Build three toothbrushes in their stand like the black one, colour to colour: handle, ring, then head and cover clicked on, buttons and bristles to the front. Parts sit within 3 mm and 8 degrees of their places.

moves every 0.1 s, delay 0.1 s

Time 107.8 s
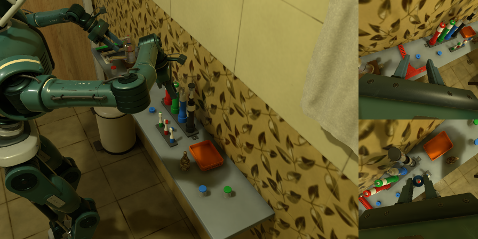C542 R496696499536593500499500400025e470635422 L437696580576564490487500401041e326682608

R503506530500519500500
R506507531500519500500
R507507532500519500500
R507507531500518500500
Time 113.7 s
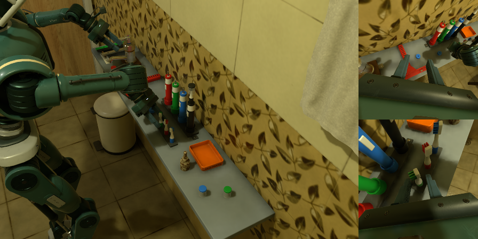C542 R484744513564570467454500411036e464662471 L437696580576564490487500401041e326682608

hold
R500499501500500500464
R500500500
R500500500
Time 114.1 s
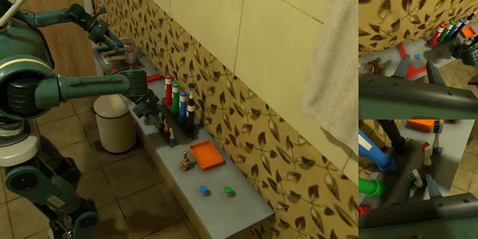C542 R484745512564570467454500411032e464663471 L437696580576564490487500401041e326682608

hold
hold
hold
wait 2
R500490500
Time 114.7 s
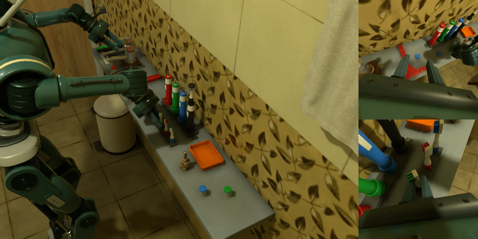C542 R484745512563570467454500411014e464663471 L437696580576564490487500401041e326682608

R500480500500499500500
R501473502500495500500
R502471503500491500500
R503472505500486500500
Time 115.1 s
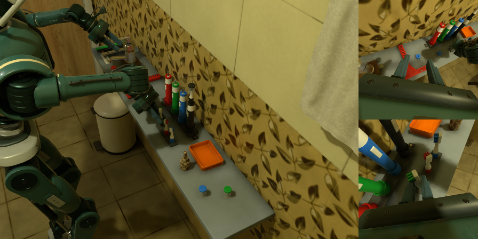C542 R484737513565570469457500410014e466658469 L437696580576564490487500401041e326682608

R504474506500483500500
R504475507500482500500
R504475507500481500500
R503475506501481500500e504474483
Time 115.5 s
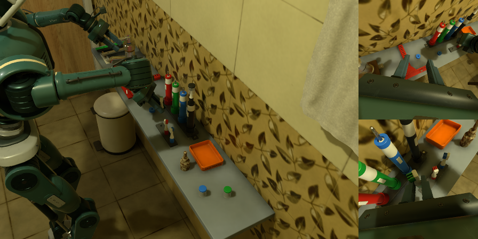C542 R486726515570570485479500402014e469648463 L437696580576564490487500401041e326682608

R503475506501481500500
R503475507500481500500
R502476507500481500500
R502475507501481500500
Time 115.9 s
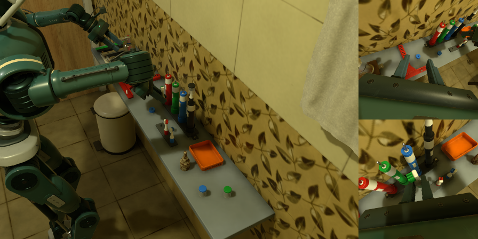C542 R487715518572570505508500400014e471637455 L437696580576564490487500401041e326682608

R502476507501482500500
R502477507501482500500e498482477
R501480507500481500500e497483477
R501482507500481500500e497487477
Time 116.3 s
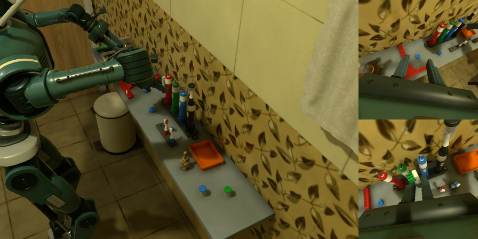C542 R488704521567570525535500406014e471630444 L437696580576564490487500401041e326682608

R501485506501481500500e497490477
R501487506501481500500
R501489506501481500500e498500478
R501491506500481500500e500508476
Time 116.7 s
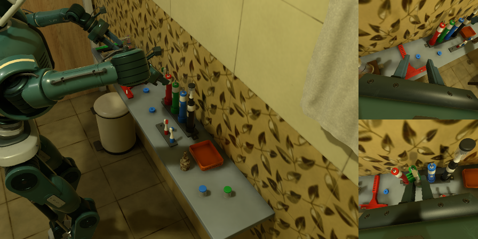C542 R488698524557570543560500420014e469625434 L437696580576564490487500401041e326682608

R500494506501481500500e499506480
R500496505501482500500e499507483
R500498505501482499500e499506486
R500501505500481499500e499503490
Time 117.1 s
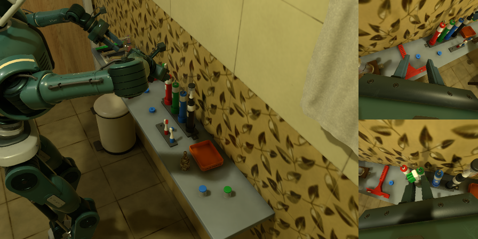C542 R488695526543570558580500440014e469627425 L437696580576564490487500401041e326682608

R499503505500481500500e499503493
R500503504500481500500e500506494
R500503504500481500500e501509495
R500503504501481499500e502511497
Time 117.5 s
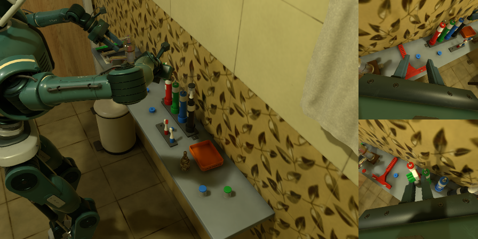C542 R488696528525570567594500465014e468629422 L437696580576564490487500401041e326682608

R501504504501482499500e503516499
R501503504500482499500
R499503503500481499500
R499503503500481499500
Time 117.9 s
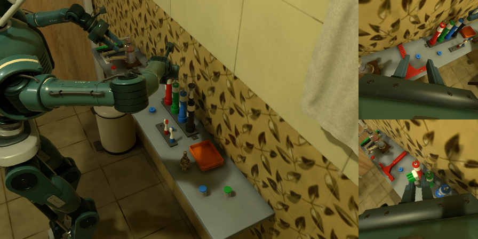C542 R488698530506570571600500491014e470636420 L437696580576564490487500401041e326682608

R499503502501483500500
R499503502501486500500
R499502502500491499500
R499501501500495499500
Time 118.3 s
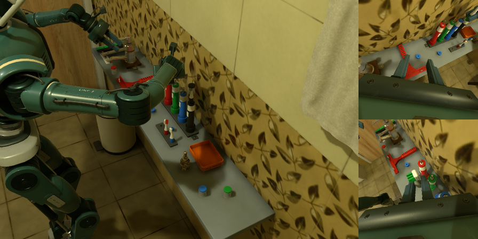C542 R487699531488569571599501516014e471646421 L437696580576564490487500401041e326682608

hold
hold
hold
R506502505
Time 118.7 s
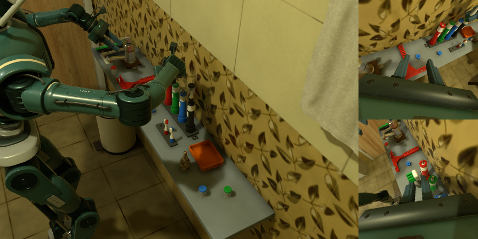C542 R487699531485569571598500521014e471647422 L437696580576564490487500401041e326682608

R513503510
R517505513
R518505513
R513507510500501500500
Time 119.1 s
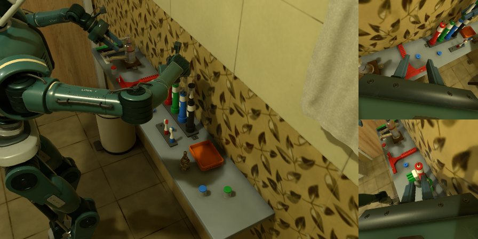C542 R492700535485569571598500521014e472649427 L437696580576564490487500401041e326682608

R508507506
R503508502
R501509500
R500511500
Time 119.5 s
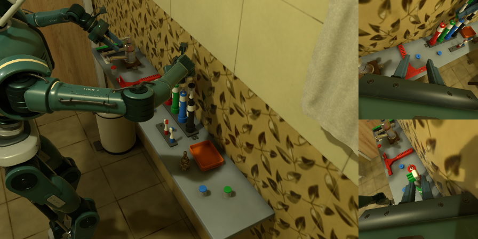C542 R496703538485569571598500520014e472651431 L437696580576564490487500401041e326682608

R500513500499500500500
R500515500
R500519499
R500519499
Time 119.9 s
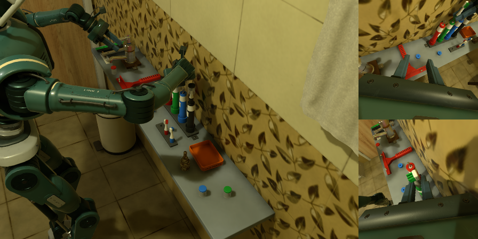C542 R496707538486569571598500520014e472654432 L437696580576564490487500401041e326682608

R499523498
R499523498
hold
hold
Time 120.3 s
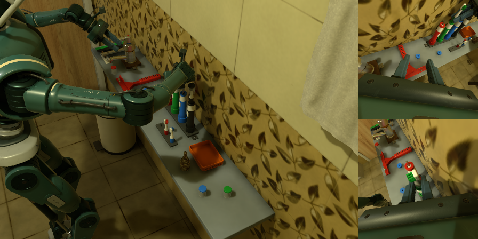C542 R496709538486568572598499520014e472655432 L436696580576564490487500401041e326682608

R499510498e500497501
R499503498e501493502
R500499499
R499496500
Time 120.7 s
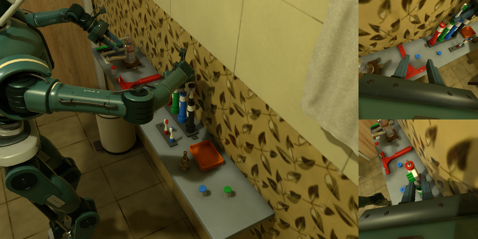C542 R496709538486569571598500520014e472654432 L437696580576564490487500401041e326682608

hold
R500497500
hold
hold
hold
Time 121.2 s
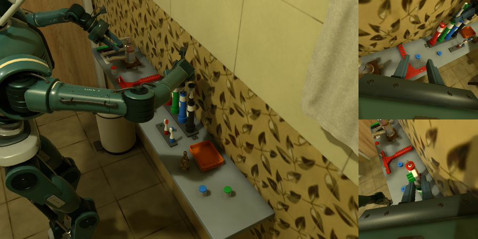C542 R496708538485570570598500520014e472653432 L437696580576564490487500401041e326682608

R500502500
R500504500
R500503500
R500501500500500500514
hold
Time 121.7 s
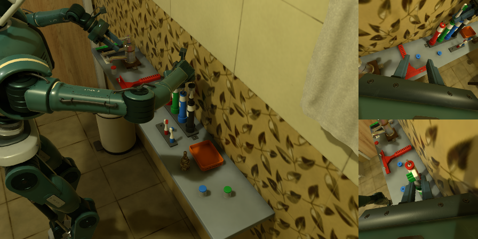C542 R496709538485570570598500520014e472653432 L437696580576564490487500401041e326682608

hold
hold
R500499500
R501491497
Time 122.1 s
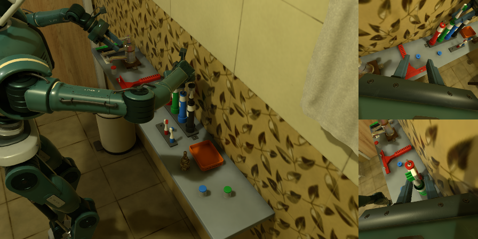C542 R496709538485570570598500520028e472653432 L437696580576564490487500401041e326682607

R502482493
R502471489
R502464486
R503461484
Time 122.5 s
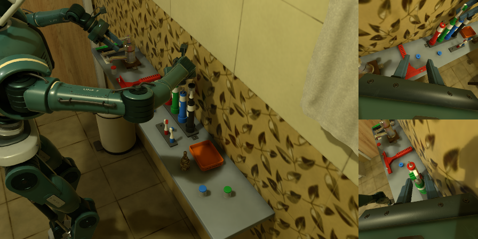C542 R496704536485570570598500520028e472650429 L437696580576564490487500401041e326682607

R502466481500502500500
R497488473499508500500
R493512464497514500500
R491526460497517500500e486490461
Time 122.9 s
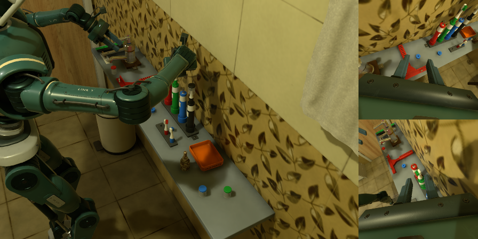C542 R497689526490570570599500515028e470643419 L437696580576564490487500401041e326682607

R490529460497518500500e485491465
R489530460496518501500e484497466
R489530459496518502500e484500470
R490530459497518502500
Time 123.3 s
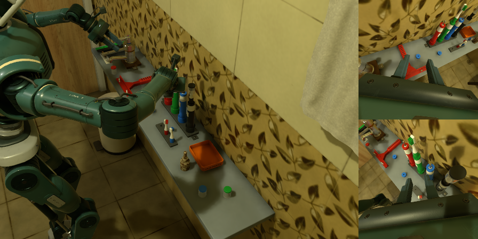C542 R493701508509574567599499488028e464640403 L437696580576564490487500401041e326682608

R489531460497517501500e482512471
R490532461496518501500e482520473
R493535463496518502500e484519479 Le501501499
R498539473497516502500e492515492
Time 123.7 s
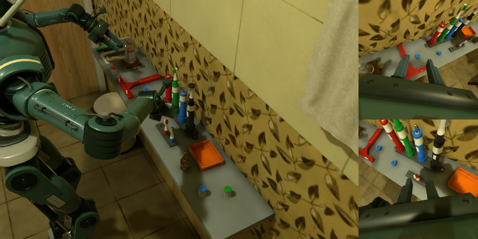C542 R488714491524577559593500462028e456645390 L437696580576564490487500401041e326682608

R502541485498512501500
R504534496498507500500
R505522503499503500500
R504510504
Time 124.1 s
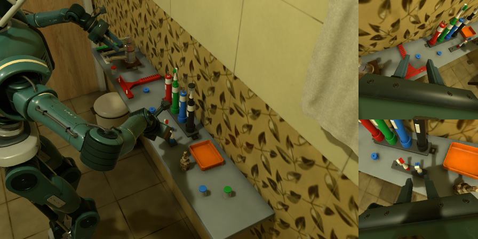C542 R488730483533579552584500446028e455652390 L437696580576564490487500401041e326683607

hold
hold
R500500500
R500501500
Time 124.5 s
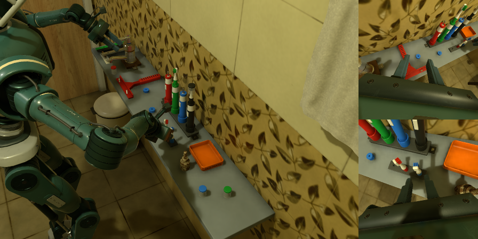C542 R489733484534579551584500445028e457653392 L437696580576564490487500401041e326683607

R503506503
R506511506
R507515508
R507517510
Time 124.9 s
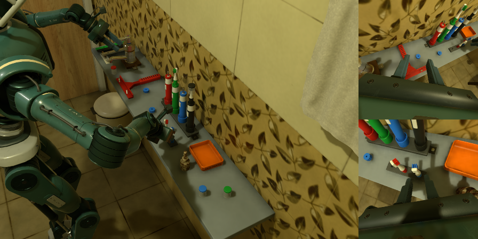C542 R491736486534579551584500445028e458654394 L437696580576564490487500401041e326683607

R507517510
R507515510
R506513508500501500500e507506514
R504511507
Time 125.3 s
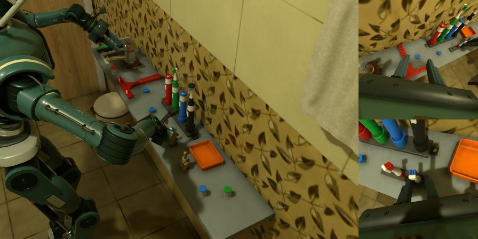C542 R494743491534579551584500445028e461658400 L437696580576564490487500401041e326683607

R503506504
hold
R500500500
R499500500500500500471
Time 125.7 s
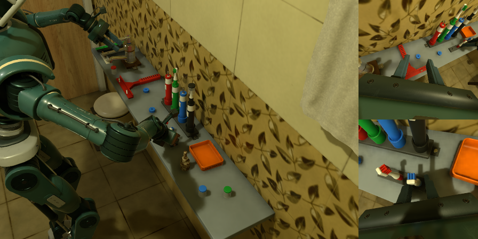C542 R495746492534579551583500445028e463659403 L437696580576564490487500401041e326683607

hold
hold
hold
hold
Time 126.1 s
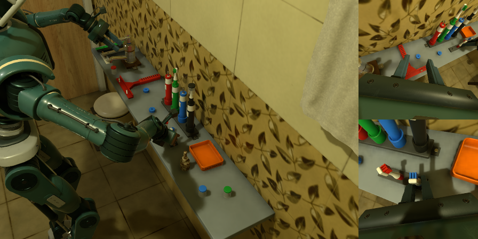C542 R495746492534579551583500445014e463660403 L437696580576564490487500401041e326683607

hold
R501490500
R501479500
R500469500
R500462500
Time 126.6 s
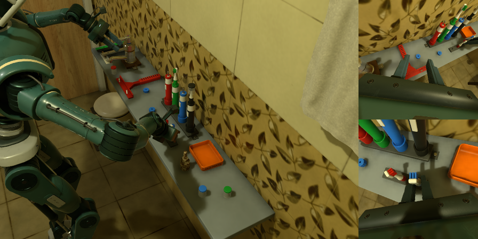C542 R495740492534579551583500445014e463657402 L437696580576564490487500401041e326683607

R499453502500499500500e496475490
R498449504500498500500e495473491 Le500499500
R493457511500492500500
R486470519500486500500
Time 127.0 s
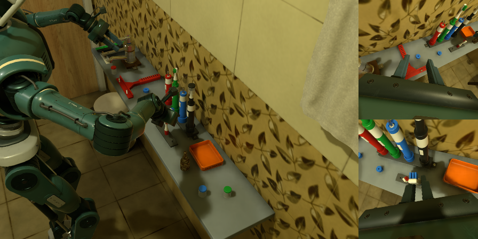C542 R494719493533579552585500447014e461647397 L437696580576564490487500401041e326682607

R483489524501483500500
R481505525501482500500
R481516525500481500500e513498525
R480521525500481500500
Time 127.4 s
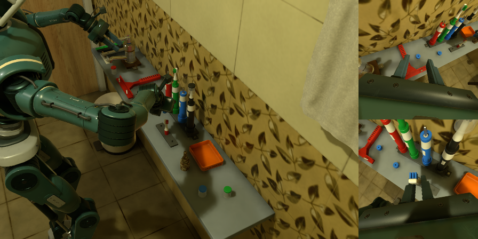C542 R486717503518579559596500470014e463643401 L437696580576564490487500401041e326682607

R481522525501481500500
R480523524501481500500
R480524524500481499500
R481526524500481499500
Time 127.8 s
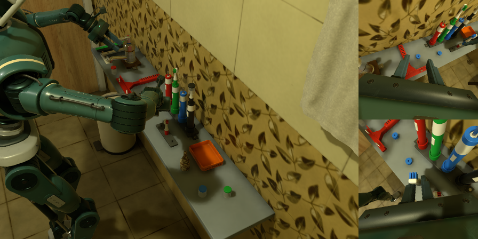C542 R478727514500579562600500499014e468645413 L437696580576564490487500401041e326682607

R482528523500482500500
R483529520500483500500
R486525516501487499500
R491519511501491499500
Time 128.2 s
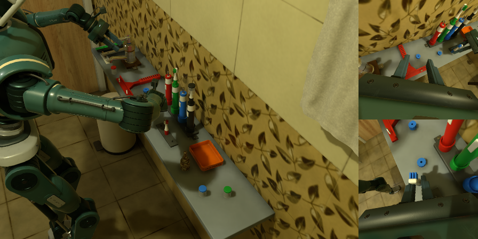C542 R470739523484579559597501525014e471656425 L437696580576564490487500401041e326682607

R496510505
hold
hold
R500503499
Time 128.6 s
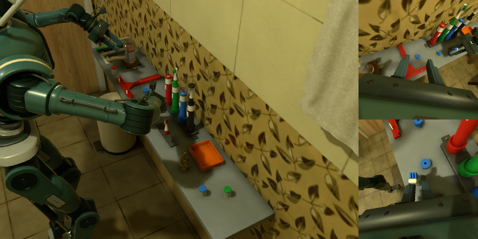C542 R468742526481579559595500530014e471661428 L437696580576564490487500401041e326682607

R500507499
R499509500
R500509500
R500509499
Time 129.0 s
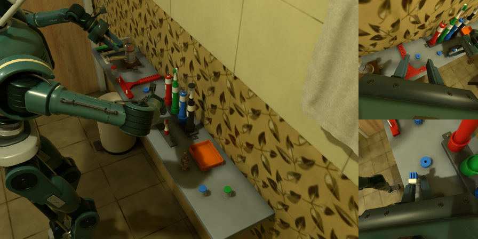C542 R468745525481579559595500530014e471663429 L437696580576564490487500401041e326682607

R500508499
R500505500
R500502500
hold
hold
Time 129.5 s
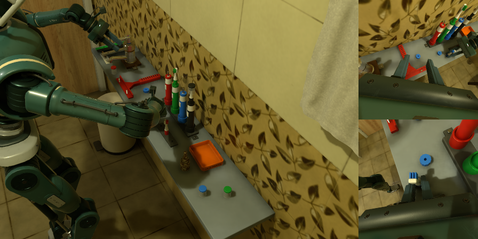C542 R468748525481579559595500530014e470665429 L437696580576564490487500401041e326682607

L503504496500503500496
R500501499 L506508491500507500500
L510513484500511500500
R500501499499499500521 L514517479500514500500
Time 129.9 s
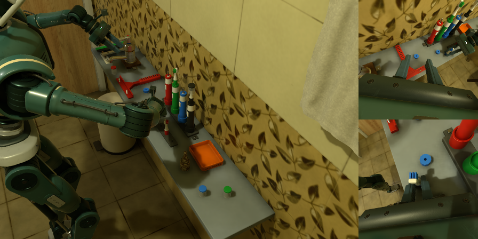C542 R468748525481579559595500530014e470665429 L438698578575564485481500402037e327683607

L515519476500516500500
R500499499500500500500 L515520476500517500500
R502492495 L515521475500518500500
R504484489 L515521475500518500500
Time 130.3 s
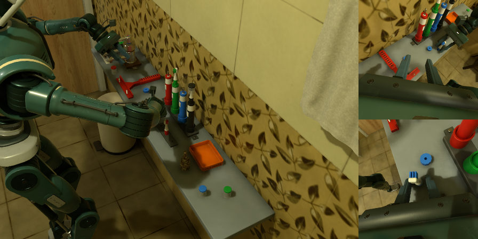C542 R468747525481579558595500531035e470665429 L445707567569565467457500410037e335689605

R507474482e500480479 L515521475500518500500
R509467476500502500500e497478470 L515520475500518500500
R512463473502508501500e493477463 L514520476500518500500
R515463471503514501500 L513521476500517500500
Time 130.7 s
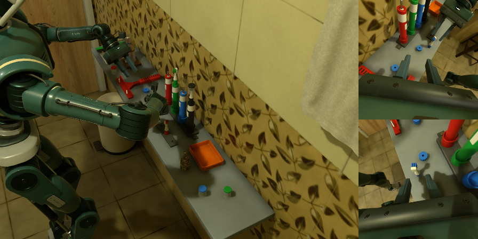C542 R471736516483579559596500528035e470658420 L452715556557565450434500425037e346694601

R517463471503517501500 L514521476500517500500
R518463471503517501500 L514521476500518500500
R518464471504518501500 L514520477500518500500
R518466470504518500500 L514520477500518500500
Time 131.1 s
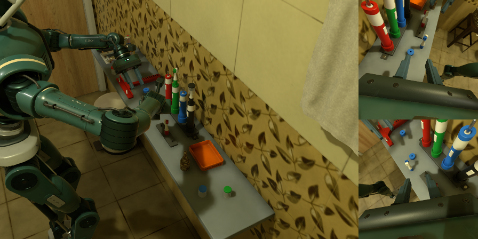C542 R479719503498575566600500503035e464648402 L458725546542564436416500445037e359698595

R518470470504518500500 L514520477500517500500
R518474470504519500500 L513521477500517500500
R518478469503519499500 L513520478500517499500
R519480469503518499500 L512518480501515499500
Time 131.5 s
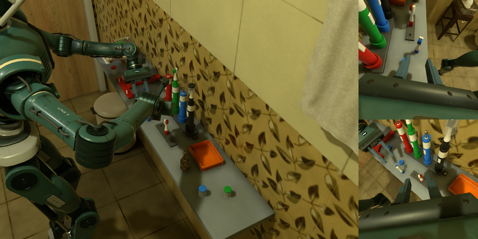C542 R487707490518571568597500475035e452645386 L464733536523564427405499469037e374699587

R519483469504518499500 L509514485501511500500
R519484469504518499500 L506509491500508500500
R518486469503518498500 L503505496500504500500
R517488471502517498500
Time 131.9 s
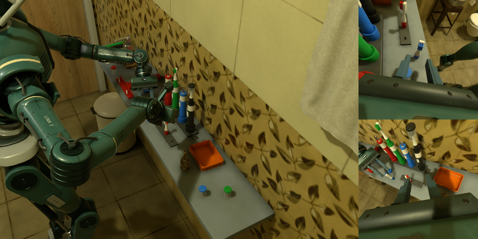C542 R495699476538567564586500449035e441648376 L467739530512564424401500485037e385697579

R512492478502513499500
R509494485501508499500
R505497493500504499500
hold
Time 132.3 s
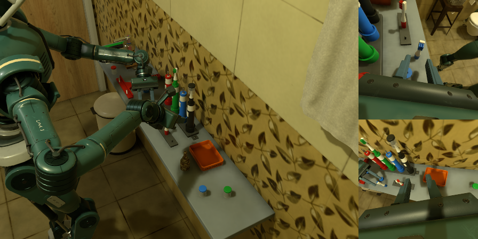C542 R500696467550564558576500435035e434649372 L467739530512564424401500485037e386697578

hold
L501505495
L503510489
L504513484
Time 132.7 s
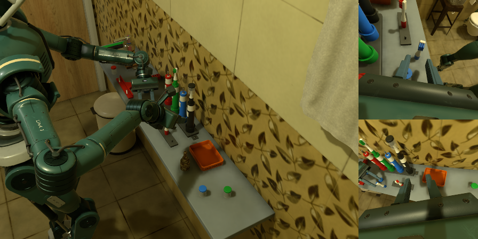C542 R500696467550564558576500435035e433649371 L467740528512564424401500485037e386697578

L503513484
L502513486
L502511488
L501506493
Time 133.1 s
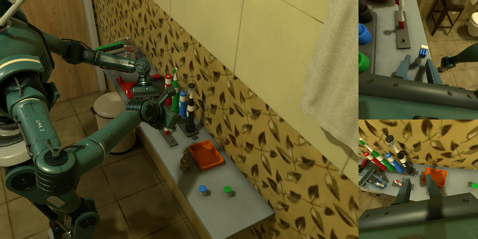C542 R500696467550564558576500435035e433649371 L469746522512564424401500485037e388699573

hold
hold
L500499500500500500464
hold
L501500500
